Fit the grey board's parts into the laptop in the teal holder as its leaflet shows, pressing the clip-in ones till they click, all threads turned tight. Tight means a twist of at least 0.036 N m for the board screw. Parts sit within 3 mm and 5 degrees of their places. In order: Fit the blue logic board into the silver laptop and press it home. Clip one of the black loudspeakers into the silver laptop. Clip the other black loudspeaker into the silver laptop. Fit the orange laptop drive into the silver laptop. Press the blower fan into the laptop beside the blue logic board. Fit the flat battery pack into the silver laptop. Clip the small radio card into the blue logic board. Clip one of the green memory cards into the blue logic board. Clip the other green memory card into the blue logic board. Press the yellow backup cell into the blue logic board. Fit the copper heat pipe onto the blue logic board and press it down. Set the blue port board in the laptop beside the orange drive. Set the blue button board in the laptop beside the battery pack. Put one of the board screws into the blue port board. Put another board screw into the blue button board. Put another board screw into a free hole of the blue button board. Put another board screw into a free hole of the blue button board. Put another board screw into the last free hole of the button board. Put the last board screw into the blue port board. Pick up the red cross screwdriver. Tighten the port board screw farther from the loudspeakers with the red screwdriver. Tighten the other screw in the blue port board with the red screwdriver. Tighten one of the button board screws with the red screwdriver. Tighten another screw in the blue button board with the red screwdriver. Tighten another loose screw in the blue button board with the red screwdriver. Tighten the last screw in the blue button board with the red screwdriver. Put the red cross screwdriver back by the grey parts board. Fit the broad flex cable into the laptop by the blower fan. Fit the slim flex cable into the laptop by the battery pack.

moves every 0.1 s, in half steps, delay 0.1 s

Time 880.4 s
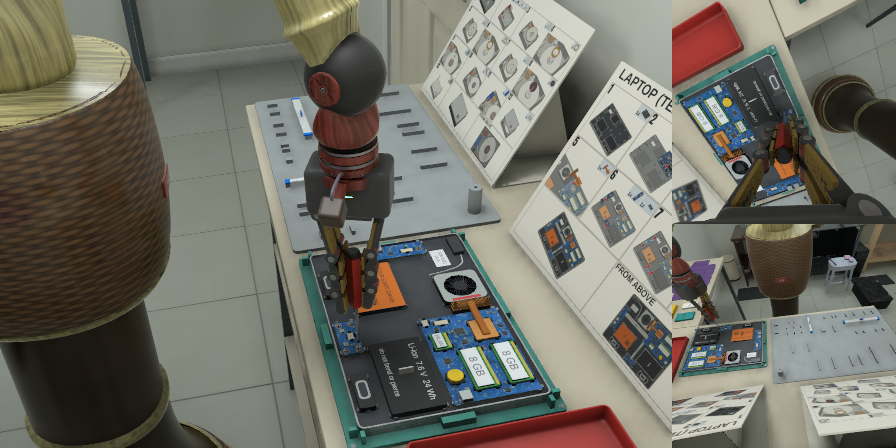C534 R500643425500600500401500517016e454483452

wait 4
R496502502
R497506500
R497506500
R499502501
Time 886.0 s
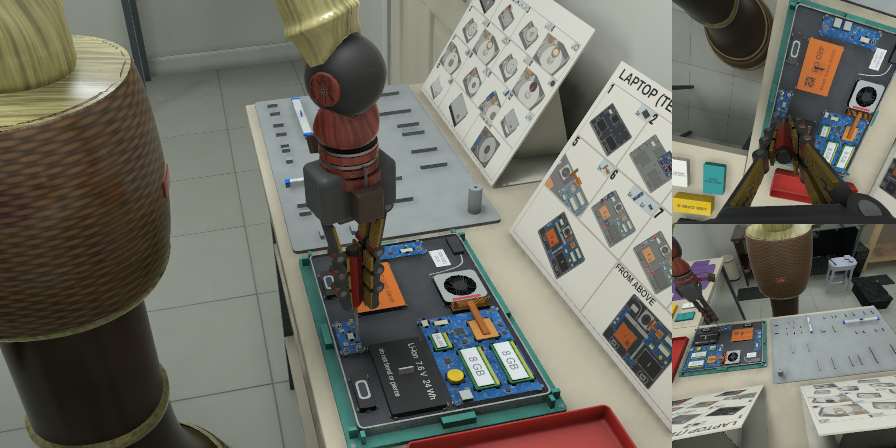C534 R500643426500600500583500556016e454483452

R496498502497390500500
R497496500499392501500
R499496501499392501500
R499496501500390500500
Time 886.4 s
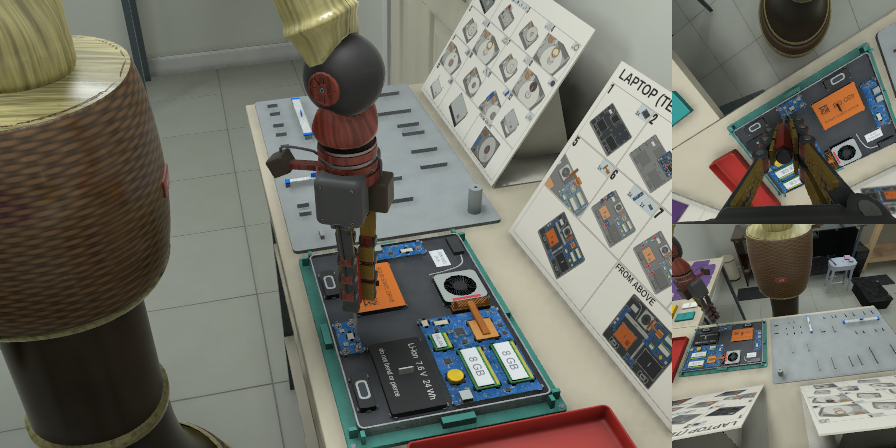C534 R500643426500600500519500598016e454483452

R496498502499390499500
R497496500499390499500
R497496500499390499500
R499496501499390501500
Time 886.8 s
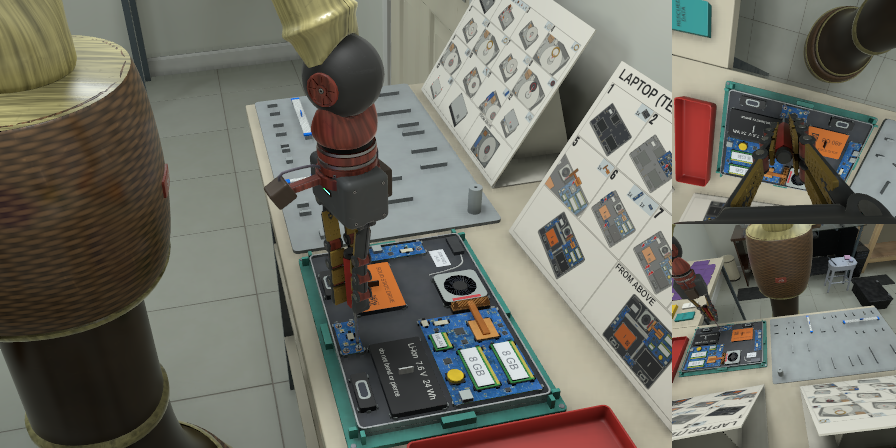C534 R500644425501600500443500582016e453483452

R499496501499390501500
R500496500499398501500
R499496501500436500500
R497496503499474499500
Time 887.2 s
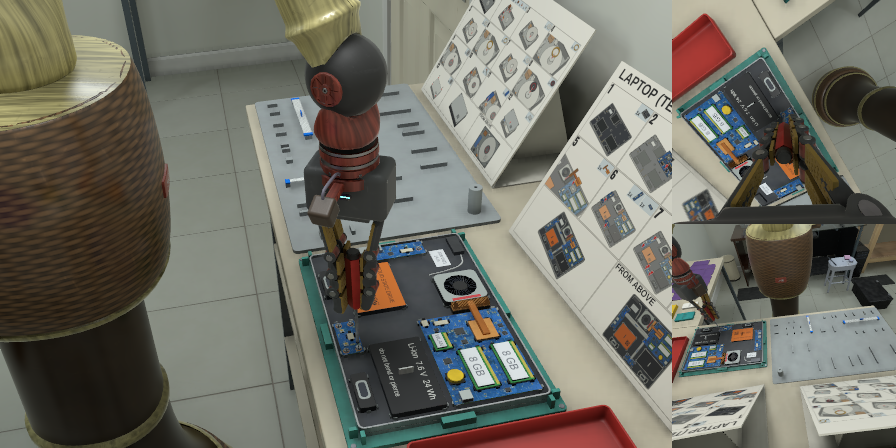C534 R500644425500600500403500523016e454483452

hold
hold
hold
hold
hold
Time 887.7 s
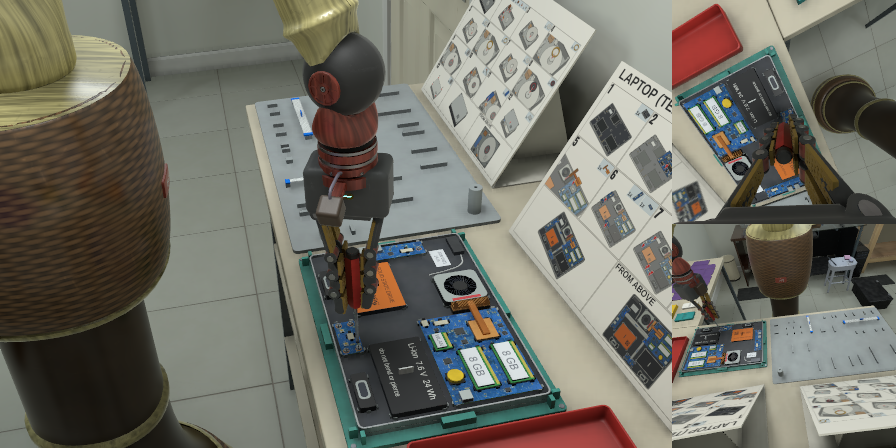C534 R500643425500600499402500518016e454483452

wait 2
R499502501
R499506501
R499506501
R499502501
